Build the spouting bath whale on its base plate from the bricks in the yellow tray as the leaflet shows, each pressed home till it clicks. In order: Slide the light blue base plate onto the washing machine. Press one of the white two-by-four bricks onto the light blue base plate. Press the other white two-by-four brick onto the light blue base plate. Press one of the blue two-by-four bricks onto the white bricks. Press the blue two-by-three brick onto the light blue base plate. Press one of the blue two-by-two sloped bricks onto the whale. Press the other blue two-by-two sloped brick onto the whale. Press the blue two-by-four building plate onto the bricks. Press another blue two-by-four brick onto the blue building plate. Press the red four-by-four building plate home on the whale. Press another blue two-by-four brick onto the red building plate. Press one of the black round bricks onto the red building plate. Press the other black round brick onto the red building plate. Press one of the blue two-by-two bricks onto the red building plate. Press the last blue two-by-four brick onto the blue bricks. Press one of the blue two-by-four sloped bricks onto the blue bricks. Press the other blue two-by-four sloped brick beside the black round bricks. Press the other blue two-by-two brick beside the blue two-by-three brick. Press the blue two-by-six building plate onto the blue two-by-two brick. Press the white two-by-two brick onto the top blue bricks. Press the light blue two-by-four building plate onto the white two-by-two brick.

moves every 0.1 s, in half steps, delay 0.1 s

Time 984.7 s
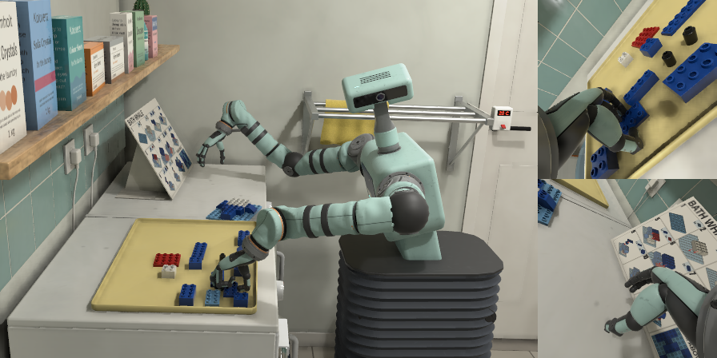C517 R453647776501600500414501448064t513501604i518578605m503578605e528647777 L480665567500600500600500501017t514481591i514440592m505464563e572604542

Lt500496499i501506498m500500497
Lt500493498i501508498m500500497
hold
Lm500500497
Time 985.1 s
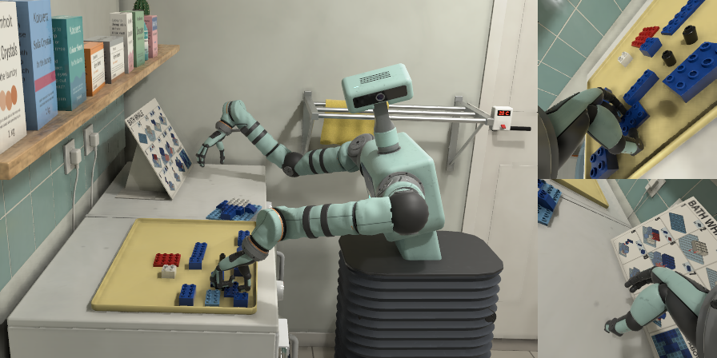C517 R453647776501600500414501448064t513501604i518578605m503578605e528647777 L480666567500600500600500501017t514482590i514442591m505463559e572604542

Lt501493498
hold
L503496499m500500498
L502474501
L502448505500502500500
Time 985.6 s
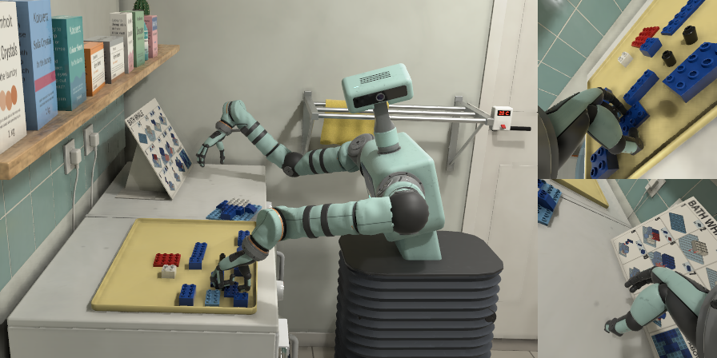C517 R453647776501600500414501448064t513501604i518578605m503578605e528647777 L480665567500600500600500501016t514481591i514442591m505463556e572604542

L502438535500522500500m500499498
L501444572500548500500
L497458602500558500500
L496472622500556500500
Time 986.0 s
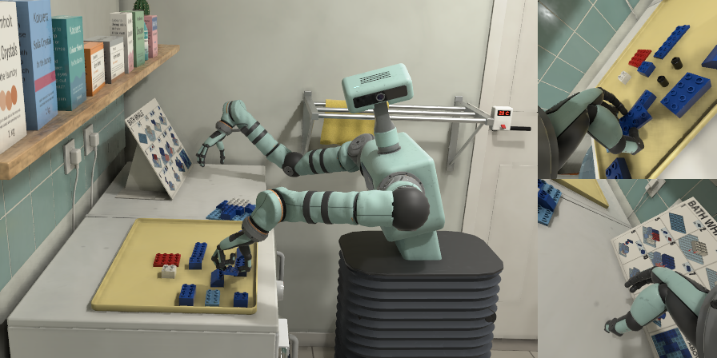C517 R453647776501600500414501448064t513501604i518578605m503578605e528646777 L480654575500600500599500483017t514481591i514442591m505463553e571602542

L497480629500552500500e426542514
L496484631502550501500
L498486631502550501500
L498490631502548501500
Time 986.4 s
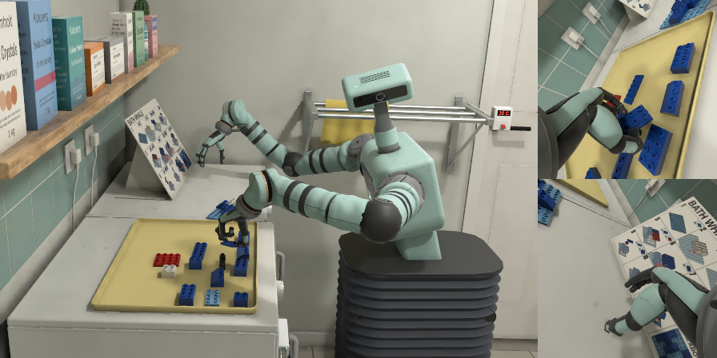C517 R453647776501600500414501448064t513501604i518578605m503578605e528646777 L479650603500600499584500445017t514481591i514442591m505462553e556611545

L498492631500548500500
L498494631500548500500
L497494629503546499500
L497496629502546501500
